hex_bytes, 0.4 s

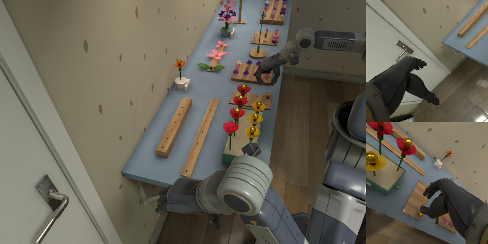R 318 736 1009, 1 100 1, -95 1 32, 28, tips 15 25 124, 24 68 125, 6 69 125, -10 40 66, -22 39 59. L -17 569 315, 0 100 0, 84 0 -54, 96, tips 15 12 123, 21 -106 124, 4 -106 125, -13 -107 122, -28 -104 102. Base. Camera 872, -4 69 73, 100 6 0

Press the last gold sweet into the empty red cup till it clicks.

5DE760B2C7D3820801B568008008008008008008008008008008008008008008008047FF7FF800800800000800800800800800800800800800800800800800800800800800800
